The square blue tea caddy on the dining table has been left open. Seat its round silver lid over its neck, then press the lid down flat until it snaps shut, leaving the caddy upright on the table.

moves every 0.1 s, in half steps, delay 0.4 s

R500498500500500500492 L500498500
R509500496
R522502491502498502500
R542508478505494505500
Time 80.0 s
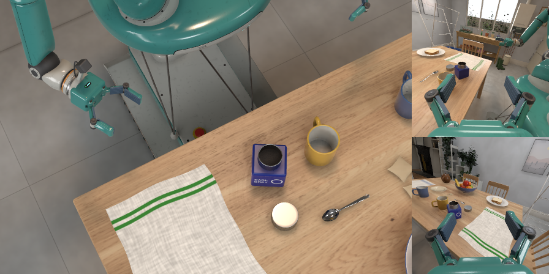C566 R450843417584507446448479417096e405774480 L570844490431507428428487568096e584778559

R560516468506492510500
R574524459508490512500
R583528455509488514500
R586532451511486517500
R584536451512484519500
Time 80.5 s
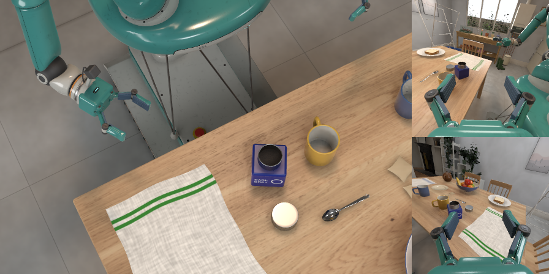C566 R456845414585510449451480415088e406774478 L570844490431507428428487568096e584778559

R582540450512482519500
R582542452514482519500
R581544454514484519500
R581546454512484519500
R579550456512482519500
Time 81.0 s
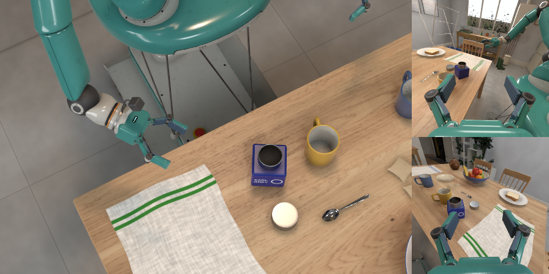C566 R479854401588527462466482408088e414779466 L570844490431507428428487568096e584778559

R579554458512484519500
R578558462512484519500
R579560468512486519500
R578562472511486517500
R575566473509488514500
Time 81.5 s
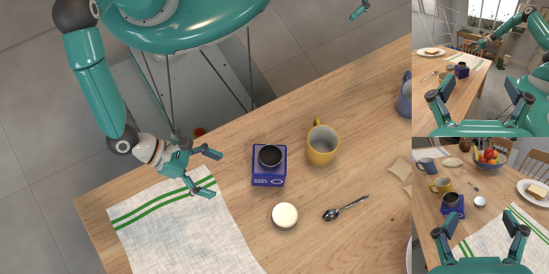C566 R501867388587546482485490402088e428790450 L570844490431507428428487568096e584778559

R570566480508490512500
R564562487505494507500
R548550494
R533534499
R516518499
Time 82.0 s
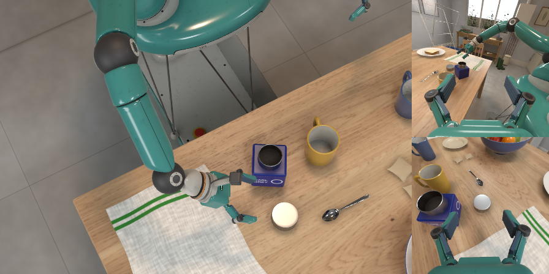C566 R524886380579561500500499400088e450814436 L570844490431507428428487568096e584778559

hold
hold
R500496500500500502500
hold
hold
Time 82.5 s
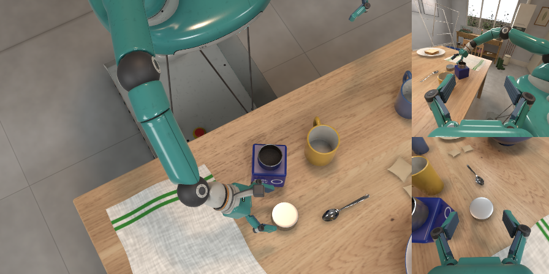C566 R532895379579562501501500400088e457824434 L570844490431507428428487568096e584778559

hold
hold
hold
R498494502
hold
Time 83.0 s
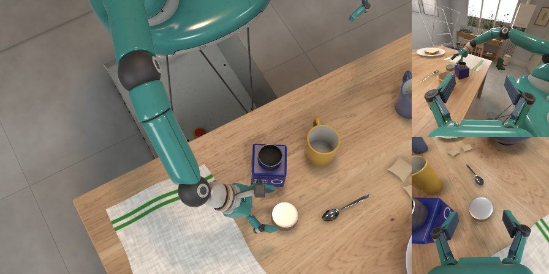C566 R532895379578562501501500400088e457824435 L570844490431507428428487568096e584778559

R500496502
hold
hold
R508506502
R516516501
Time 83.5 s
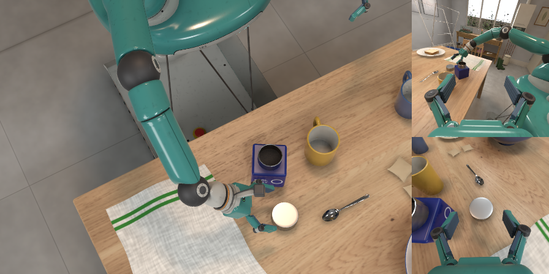C566 R532894379578562501501500400088e457823435 L570844490431507428428487568096e584778559

R527528500
R535536499
R533536501
R527530500
R518520500
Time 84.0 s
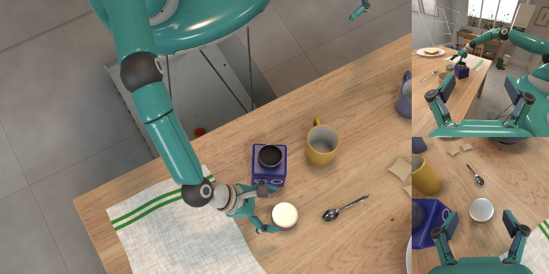C566 R534897379578563501501500400088e459825434 L570844490431507428428487568096e584778559

R512514501
R506506501498500498500
hold
hold
R498496500500500500460
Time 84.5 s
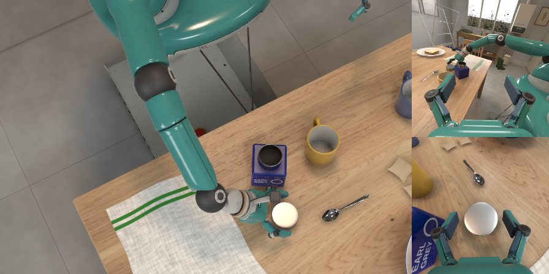C566 R541906379578563501501500400088e465836435 L570844490431507428428487568096e584778559

R498496500500500500460
R500498500500500500460
R500498502500500500460
R500496502500500500460
R500496500500500500460
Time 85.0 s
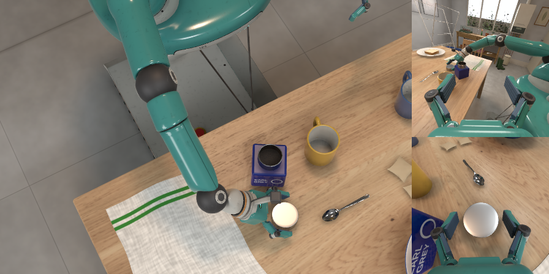C566 R542906379579562501501500400088e466838435 L570844490431507428428487568096e584778559

R500496500500500500490
R500498502500500500490
R500498502500500500490
hold
hold
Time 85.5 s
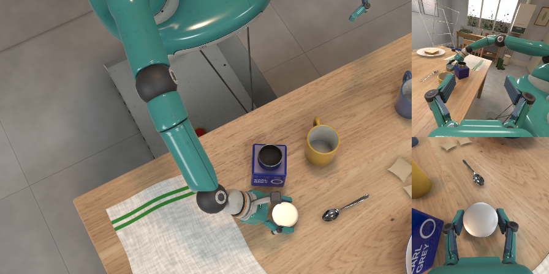C566 R542907379579562501501500400065e466838435 L570844490431507428428487568096e584778559

hold
hold
R498480502
R495460503
R485434505
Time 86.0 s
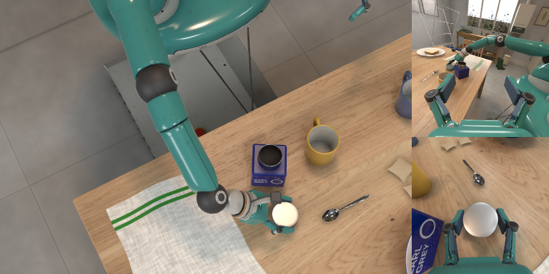C566 R542907379579562501501500400065e466838435 L570844490431507428428487568096e584778559

R474420509
R456412515
R442416522
R427424527
R421436532
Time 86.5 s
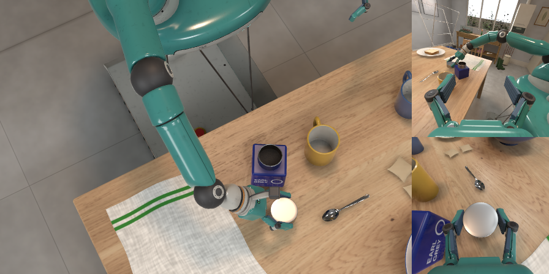C566 R539895379579562500501500400065e462826435 L570844490431507428428487568096e584778559

R425452537
R439466538
R464480535
R486492528
R499498516
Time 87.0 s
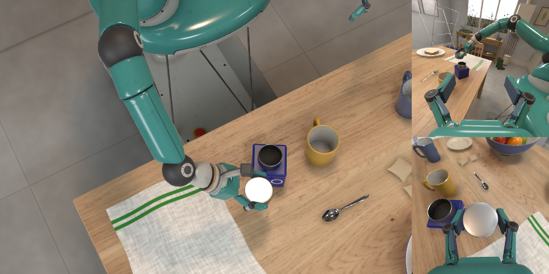C566 R521877387579562500501500400065e446802441 L570844490431507428428487568096e584778559

hold
hold
hold
R518500522505500495500
R540504543513500488500
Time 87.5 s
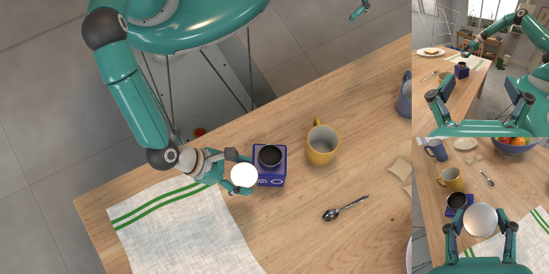C566 R516874393579562501501500400065e442797444 L570844490431507428428487568096e584778559

R552506554516500483500
R552508554518500483500 L500498502
R542506544515500487500
R532504533510500490500
R520502523
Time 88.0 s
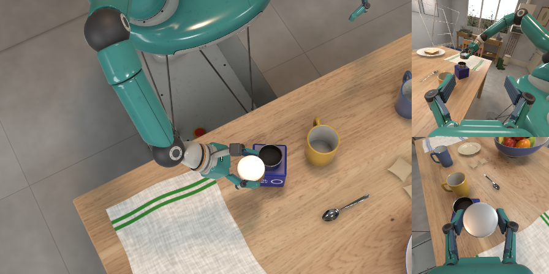C566 R522875399582557505502506400065e444797444 L570844490431507428428487568096e584778559

R513506515
R508504510
R506500510
R505498507
R503498505498500502500
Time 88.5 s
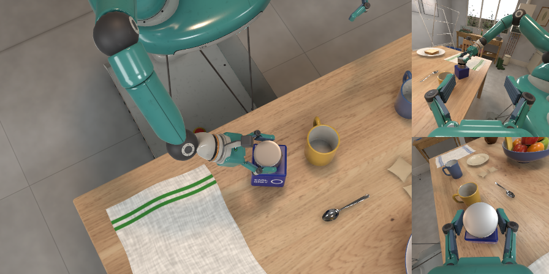C566 R531877408587549509502515401065e448799443 L570844490431507428428487568096e584778560

R503502505493500505500
R503504505490500510500
R501504504487500514500
R502504502484500515500
R502506502487500514500
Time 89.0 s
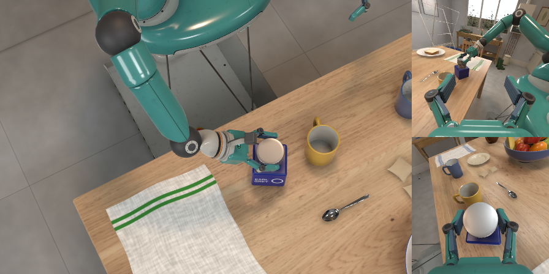C566 R532878410586550509502514401065e449798443 L570844490431507428428487568096e584778560

R502506502489500512500
R502502502492500507500
hold
hold
hold
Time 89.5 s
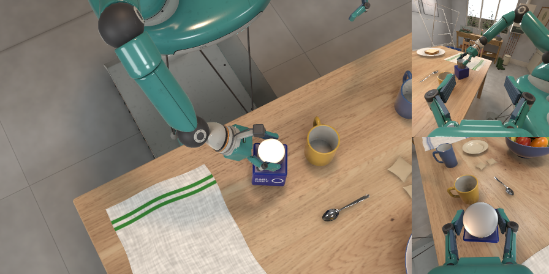C566 R533881410580560502501502400065e451795446 L570844490431507428428487568096e584778559

R498506500
R500514502
R500518502
R500516500
R498514500
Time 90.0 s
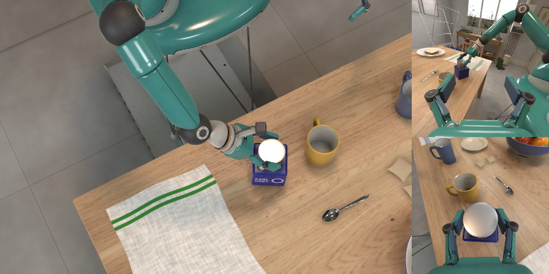C566 R533881410579562501501500400065e452794447 L570844490431507428428487568096e584778559

R498512502
R500514502
R500518500502500502500
hold
hold
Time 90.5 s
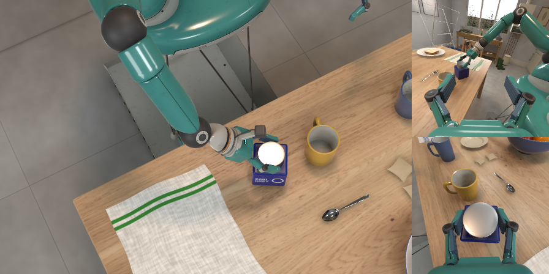C566 R533885410579561501501500400065e452797445 L570844491431507428428487568096e584778559

hold
hold
R500504500
R500498500
R500494500
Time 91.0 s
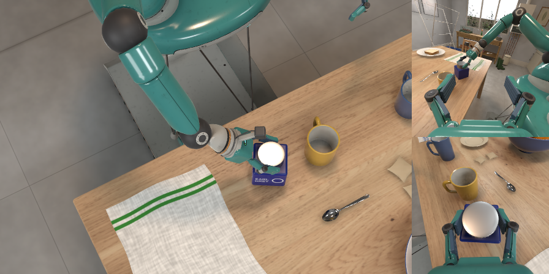C566 R533886410579562501501500400065e453798444 L570844491431507428428487568096e584778559

R500490502
R500486502
R500488502
hold
hold
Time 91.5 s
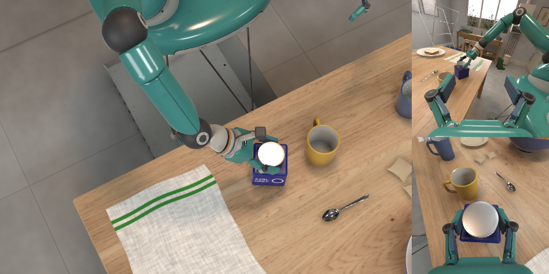C566 R533886410578562501501500400065e453797444 L570844490431507428428487568096e584778560

R498502500
R498506500
R500506502
R500502502500500500531
hold
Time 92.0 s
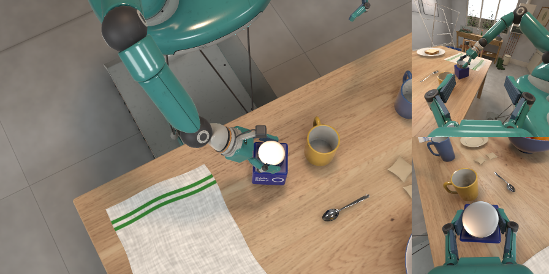C566 R533885410578562501501500400065e453796445 L570844490431507428428487568096e584778560

hold
hold
hold
hold
hold
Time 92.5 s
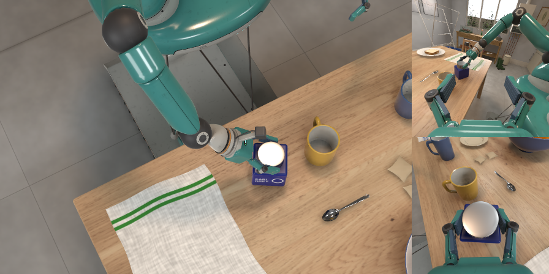C566 R533886410578562501501500400073e453797444 L570844490431507428428487568096e584778560

hold
R498496502
R492486500
R484476501
R471462500
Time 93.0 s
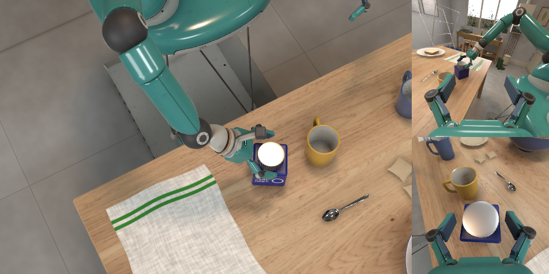C566 R533887410578562501501500400096e453797444 L570844490431507428428487568096e584778560

R459452501
R447442501
R438438501
R441444499
R451454500
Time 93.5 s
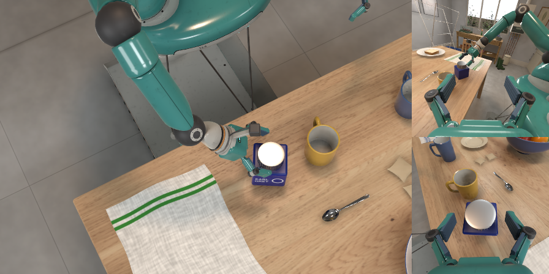C566 R529881410578562501501500400096e450794446 L570844490431507428428487568096e584778559

R465466501
R475478501
R487490501
hold
hold
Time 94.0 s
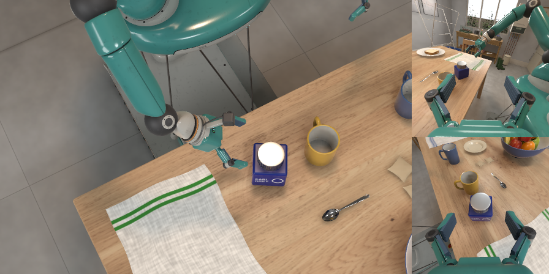C566 R514867410578562501501500400096e438784454 L570844490431507428428487568096e584778559

hold
R500496500
hold
hold
hold
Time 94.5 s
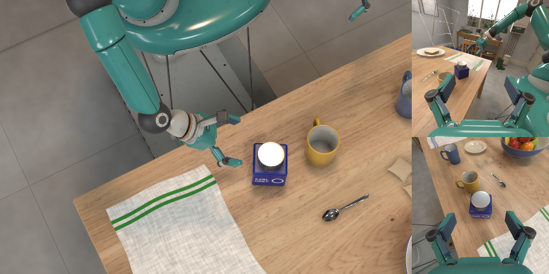C566 R512865410578562501501500400096e436782455 L570844490431507428428487568096e584778560

hold
hold
hold
hold
hold
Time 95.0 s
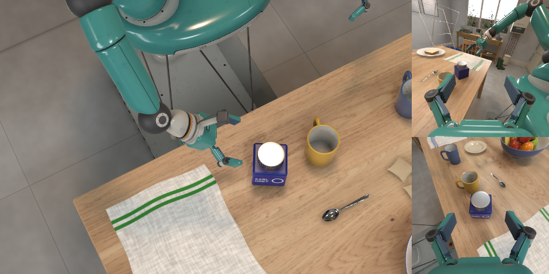C566 R512865410578562501501500400096e436782455 L570844490431507428428487568096e584778560

hold
hold
hold
hold
hold
